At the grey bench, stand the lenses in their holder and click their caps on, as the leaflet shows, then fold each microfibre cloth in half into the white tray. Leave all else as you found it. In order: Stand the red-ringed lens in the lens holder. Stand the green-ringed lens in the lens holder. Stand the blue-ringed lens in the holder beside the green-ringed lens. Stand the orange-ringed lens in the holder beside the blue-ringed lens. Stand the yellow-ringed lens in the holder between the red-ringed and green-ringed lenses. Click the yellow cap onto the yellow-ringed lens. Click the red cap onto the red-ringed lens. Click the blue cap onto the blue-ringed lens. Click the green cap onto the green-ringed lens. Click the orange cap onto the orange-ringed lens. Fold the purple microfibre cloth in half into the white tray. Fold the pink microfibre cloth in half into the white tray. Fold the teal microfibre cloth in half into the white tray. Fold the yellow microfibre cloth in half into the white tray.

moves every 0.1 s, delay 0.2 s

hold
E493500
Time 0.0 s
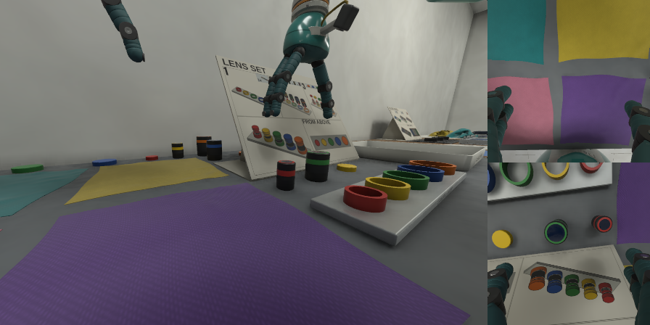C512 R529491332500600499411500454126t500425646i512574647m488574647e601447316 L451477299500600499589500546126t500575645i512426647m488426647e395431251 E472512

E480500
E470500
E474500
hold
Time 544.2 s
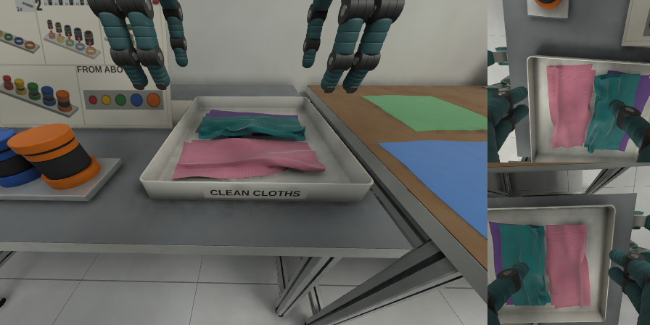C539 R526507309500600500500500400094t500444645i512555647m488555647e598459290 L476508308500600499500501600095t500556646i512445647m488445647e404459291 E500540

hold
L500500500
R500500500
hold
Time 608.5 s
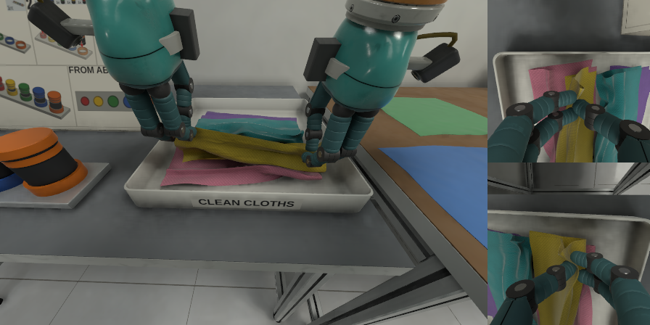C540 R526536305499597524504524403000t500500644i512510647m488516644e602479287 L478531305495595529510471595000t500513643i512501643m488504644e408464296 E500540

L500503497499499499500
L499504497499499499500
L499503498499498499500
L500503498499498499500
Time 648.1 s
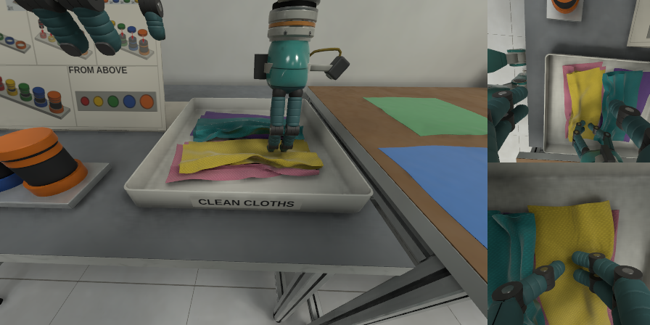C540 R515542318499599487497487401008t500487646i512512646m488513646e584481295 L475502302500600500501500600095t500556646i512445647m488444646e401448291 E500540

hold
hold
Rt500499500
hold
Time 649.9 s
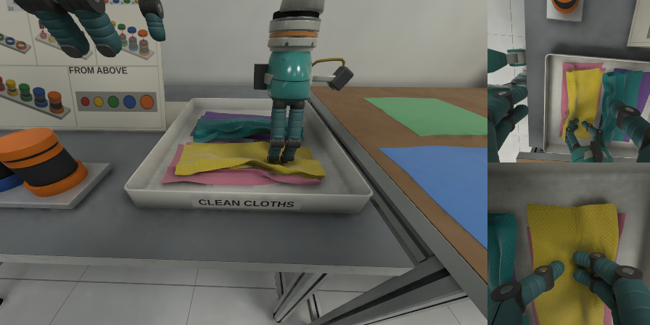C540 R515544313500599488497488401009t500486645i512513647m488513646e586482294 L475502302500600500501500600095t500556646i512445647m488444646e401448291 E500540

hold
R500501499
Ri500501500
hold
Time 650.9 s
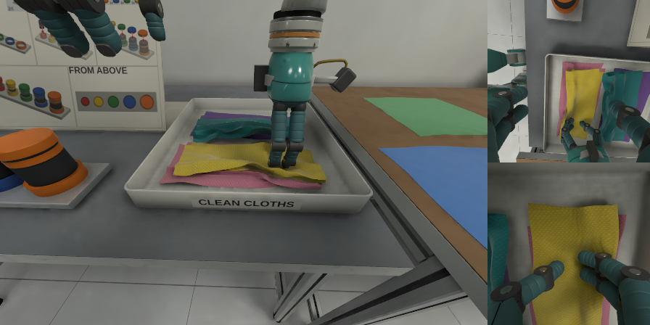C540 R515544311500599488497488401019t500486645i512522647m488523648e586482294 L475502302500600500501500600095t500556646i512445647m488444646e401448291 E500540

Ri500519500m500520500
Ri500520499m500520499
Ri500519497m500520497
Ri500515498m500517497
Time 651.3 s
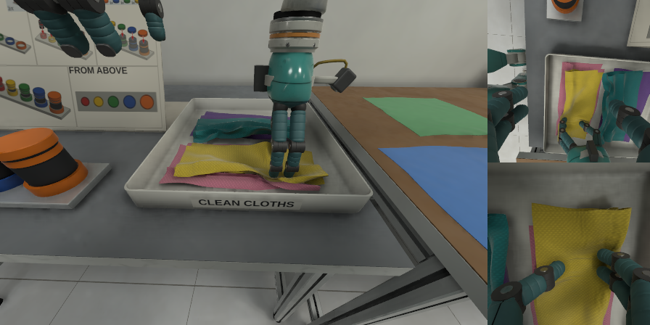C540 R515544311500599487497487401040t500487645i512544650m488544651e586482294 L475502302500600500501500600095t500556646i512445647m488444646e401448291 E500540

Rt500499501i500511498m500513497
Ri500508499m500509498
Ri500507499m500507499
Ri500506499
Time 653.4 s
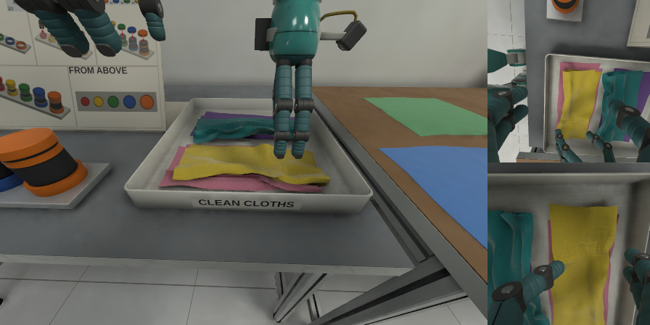C540 R515532315499599487497487401069t500486646i512572647m488573647e585476296 L475502302500600500501500600095t500556646i512445647m488444646e401448291 E500540

R497499514i500489500m500489500
R497499514i500489500m500489500
R497499514i500489500m500489500
R497499514i500489500m500489500
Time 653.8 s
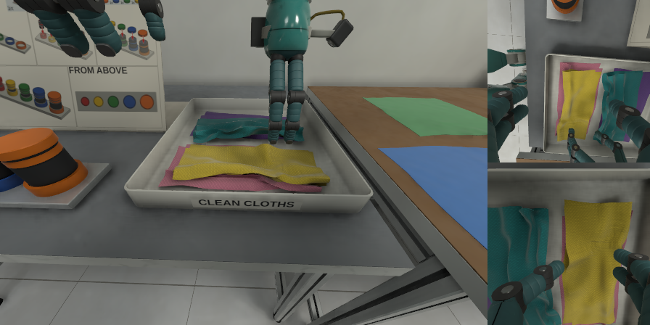C540 R514532321499599487497487401055t500486646i512558647m488559647e583476297 L475502302500600500501500600095t500556646i512445647m488444646e401448291 E500540

R497499514i500489500m500489500
R497499514i500488500m500489500
R497499514i500488500m500489500
R498499514i500488500m500489500
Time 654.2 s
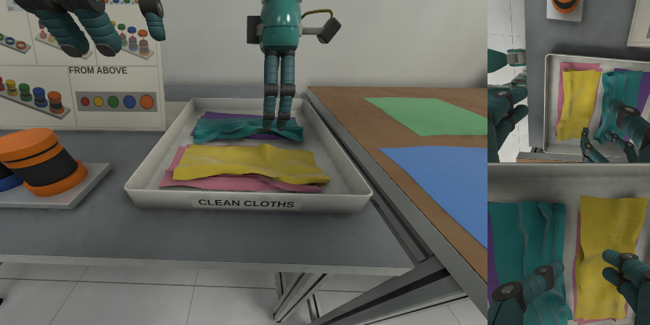C540 R513531327499599487497487401042t500486646i512545647m488546647e579475298 L475502302500600500501500600095t500556646i512445647m488444646e401448291 E500540

R498499514i500488500m500488500
R498500514i500488500m500488500
R499500514i500488500m500487500
R500501513i500487500m500487500
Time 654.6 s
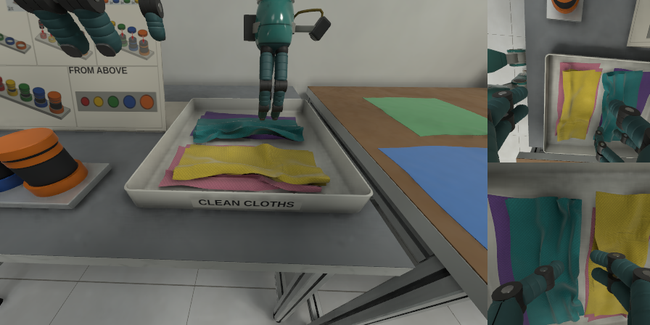C540 R512531333499599487497487401029t500486646i512531647m488533647e575474299 L475502302500600500501500600095t500556646i512445647m488444646e401448291 E500540

R500501513501500499500i500487500m500487500
R500501513t500503499i500498499m500498499
R500501513t500510495i500494497m500494497
R501503513t500501499i500498499m500498499
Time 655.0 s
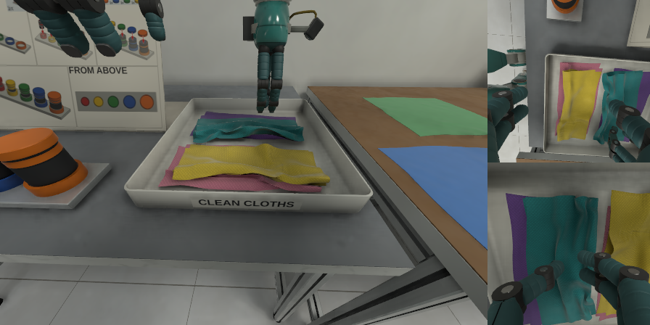C540 R511531340500599487497487401013t500486646i512516647m488518647e569473300 L475502302500600500501500600095t500556646i512445647m488444646e401448291 E500540

R501504513t500505498i500493499m500493499
R500505511t500508496i500490497m500490497
R500506509t500513494i500488496m500488496
R500508506t500493503i500502502m500501502
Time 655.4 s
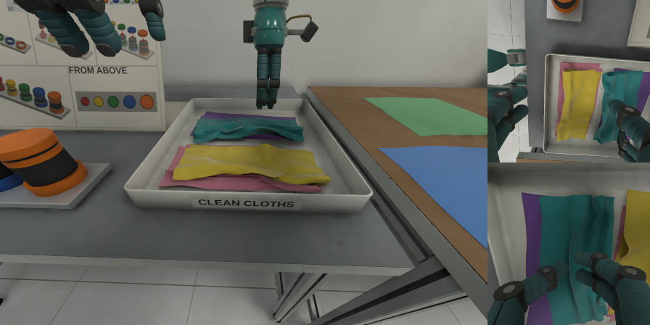C540 R512533345500599487497487401004t500492643i512512645m488514645e566474300 L475502302500600500501500600095t500556646i512445647m488444646e401448291 E500540

R500509503
R500510500
R500510499m500502501
R500509499
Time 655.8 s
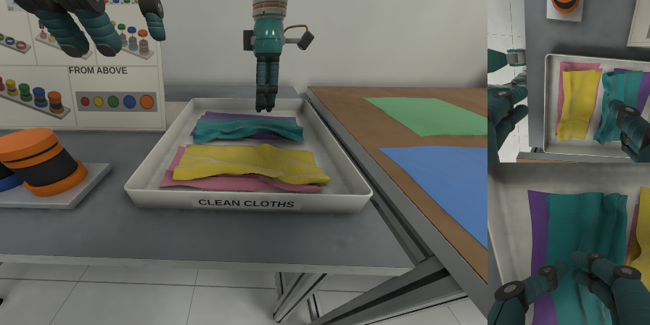C540 R512536347500599487497487401004t500489645i512511646m488511646e564475300 L475502302500600500501500600095t500556646i512445647m488444646e401448291 E500540

R500508500t500499500
R500507500
R500506499
R500505499
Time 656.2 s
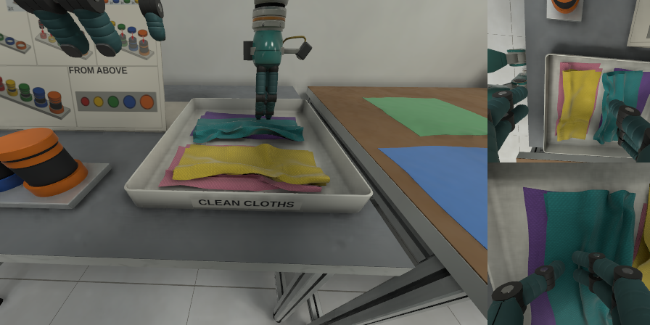C540 R512540347500599487496487401008t500487645i512512647m488512647e563477300 L475502302500600500501500600095t500556646i512445647m488444646e401448291 E500540

R500505499
R500505499
R500505499
R500504500
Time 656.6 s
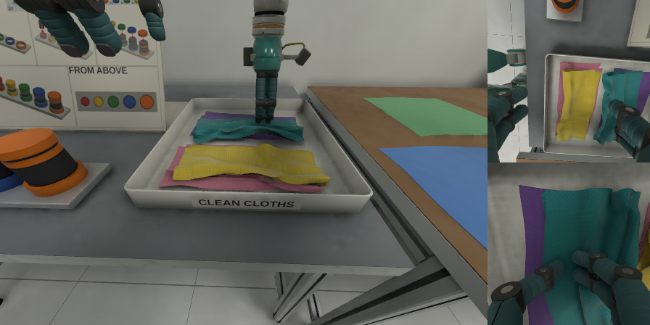C540 R512543346500599487496487401008t500487645i512512647m488512647e563478300 L475502302500600500501500600095t500556646i512445647m488444646e401448291 E500540

hold
R500500500
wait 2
R500501500499500500500
R500502500
hold
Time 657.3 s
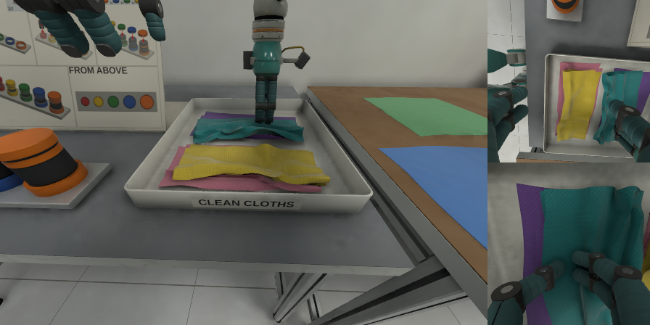C540 R512544346500599487496487401008t500487645i512512647m488512647e563479300 L475502302500600500501500600095t500556646i512445647m488444646e401448291 E500540

Rt500499501
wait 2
Ri500510500m500510500
Ri500515503m500515503
Ri500519504m500519504
Ri500519503m500519503
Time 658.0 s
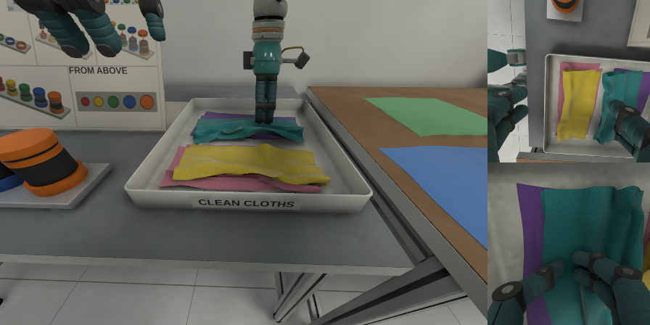C540 R512544346500599487497487401010t500487645i512514647m488514647e563479300 L475502302500600500501500600095t500556646i512445647m488444646e401448291 E500540

Ri500519501m500519501
Ri500520500m500520500
Ri500520499m500520499
Ri500520498m500520498
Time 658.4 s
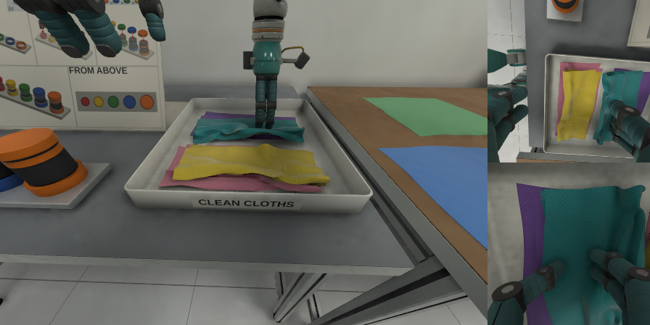C540 R512544346500599487497487401032t500487645i512536650m488536650e563479300 L475502302500600500501500600095t500556646i512445647m488444646e401448291 E500540

Ri500520496m500520496
Ri500518496m500518496
Ri500514496m500514496
Ri500510497m500510497
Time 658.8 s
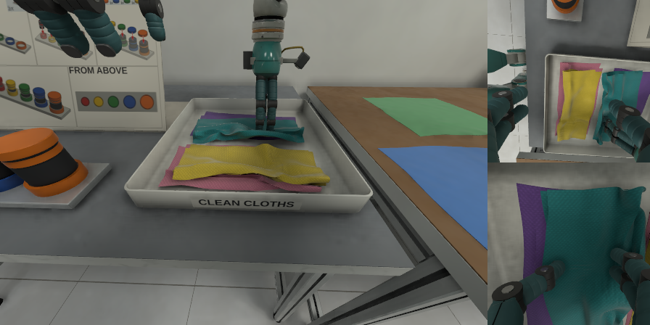C540 R512544346500599487497487401059t500487645i512563648m488563648e563479300 L475502302500600500501500600095t500556646i512445647m488444646e401448291 E500540

Ri500508498m500508498
Ri500506498m500506498
Ri500506498m500506498
R500501500i500505498m500505498
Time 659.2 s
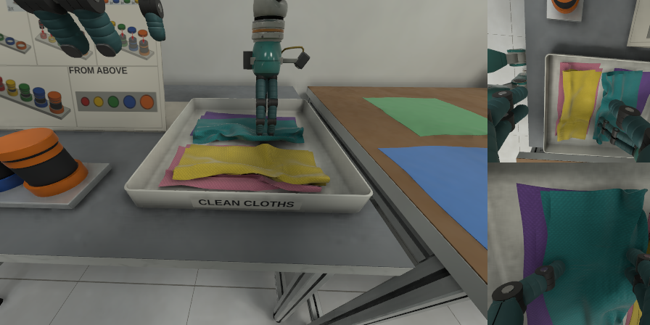C540 R512544346500599487497487401072t500487645i512576645m488577645e563479300 L475502302500600500501500600095t500556646i512445647m488444646e401448291 E500540

R500497500e501495501
R500492499e502492501
R501488499
R500485499i500501500
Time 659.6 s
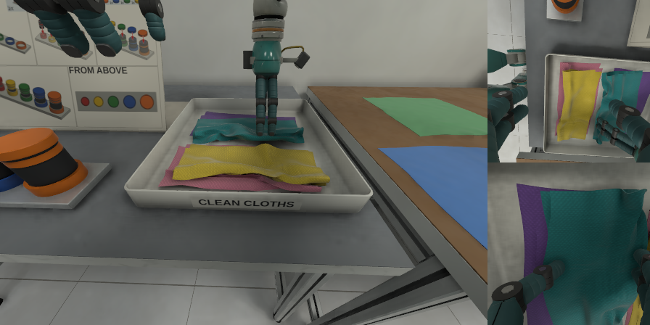C540 R512543346499599486497486401078t500487646i512581643m488582643e563478300 L475502302500600500501500600095t500556646i512445647m488444646e401448291 E500540

R499484498
R500482498
R500484498
R500488498
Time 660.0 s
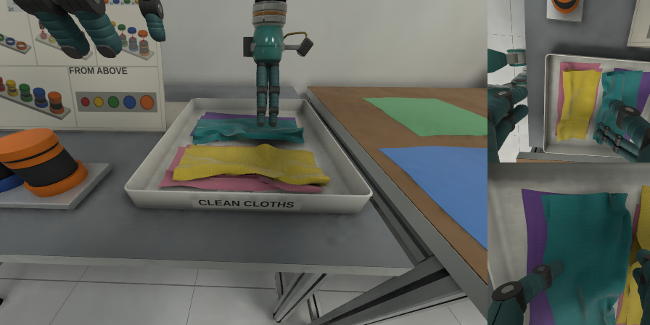C540 R512537346499599487497487401079t500486646i512583642m488582643e564475300 L475502302500600500501500600095t500556646i512445647m488444646e401448291 E500540

R500494499
hold
hold
hold
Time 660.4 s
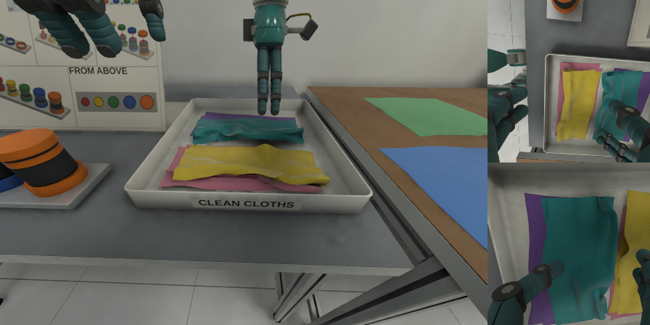C540 R512532345500599487497487401079t500486646i512583643m488582643e565473301 L475502302500600500501500600095t500556646i512445647m488444646e401448291 E500540

hold
R501495495t500467500i500469505m500470505
R504488489t500462500i500476504m500477504
R507483484t500466499i500482502
R508480479t500481498i500494499m500494499
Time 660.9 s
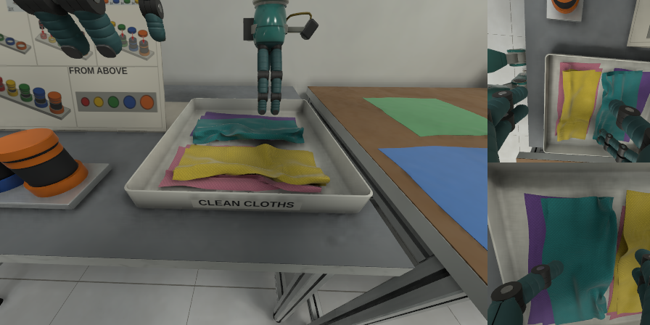C540 R512531344500599486497486401079t500480647i512577645m488576645e566472301 L475502302500600500501500600095t500556646i512445647m488444646e401448291 E500540

R508479476
R508479473501500500500m500497500
R509480470502500500500e526490494
R509480468503499501500e526489494
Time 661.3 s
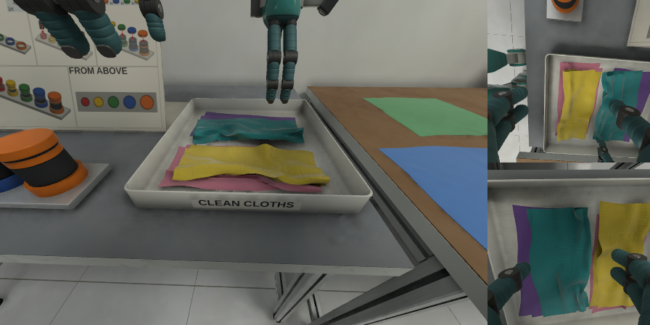C540 R515522336500599487497487401094t500445646i512556647m488557646e576469299 L475502302500600500501500600095t500556646i512445647m488444646e401448291 E500540

R509481467503499501500e524490493
R509482467502499500500
R509480467502499500500
R509481467502499500500
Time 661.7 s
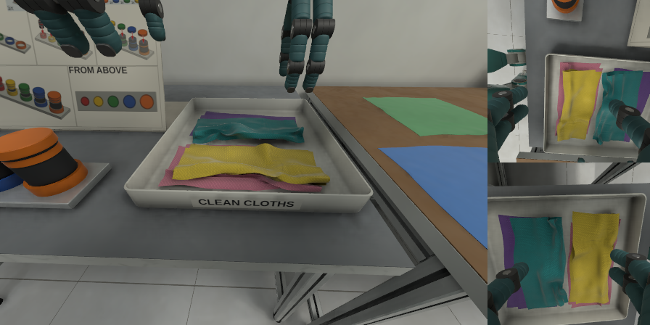C540 R519514322499600493498493400094t500444646i512556646m488555647e587465296 L475502302500600499501501600095t500556646i512445647m488444646e401448291 E500540

R509482469503500500500
R508484473502500500500
R506488479501499500500
R504492485501499500500
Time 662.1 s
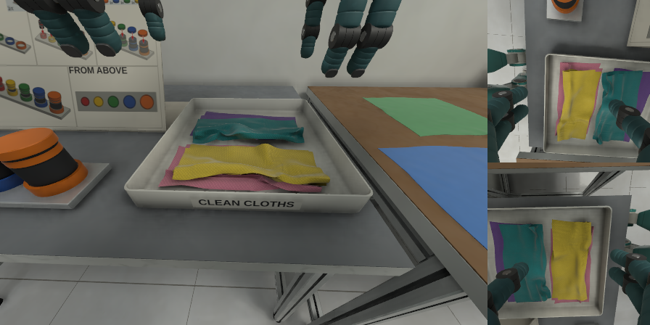C540 R524504306500600499499499400094t500444645i512556646m488555647e596460292 L475502302500600500501500600095t500556646i512445647m488444646e401448291 E500540

R502496493
R500498498
hold
hold
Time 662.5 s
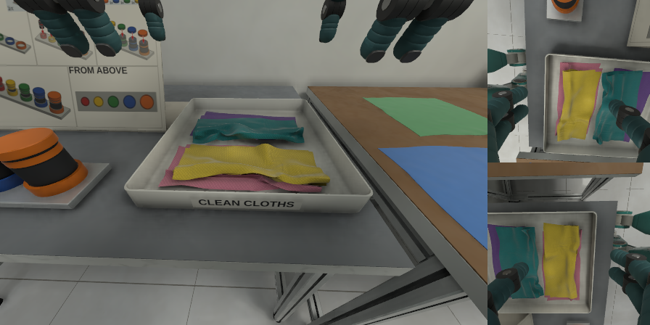C540 R525501301500600501500501400094t500444645i512556646m488555647e598458291 L475502302500600500501500600095t500556646i512445647m488444646e401448291 E500540

hold
hold
hold
hold
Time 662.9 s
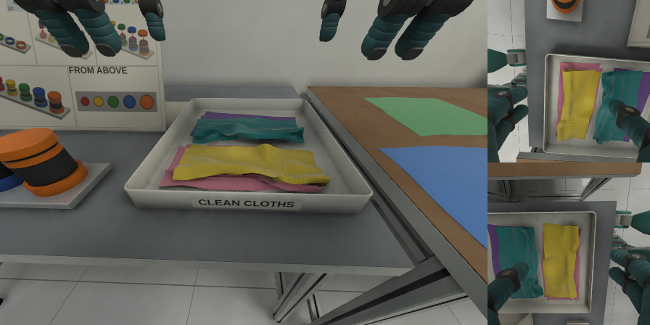C540 R525501301500600500500500400094t500444645i512556646m488555647e598458292 L475502302500600500501500600095t500556646i512445647m488444646e401448291 E500540

hold
hold
hold
hold
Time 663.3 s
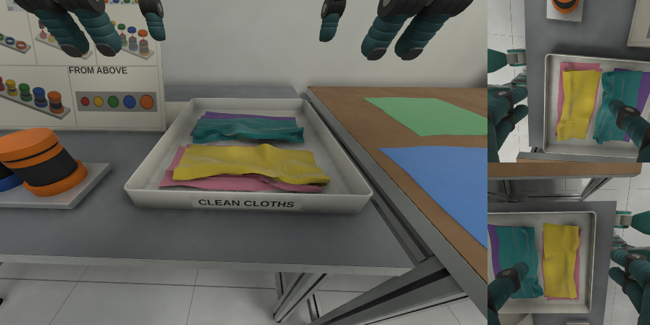C540 R525501301500600500500500400094t500444645i512556646m488555647e598458292 L475502302500600500501500600095t500556646i512445647m488444646e401448291 E500540

done
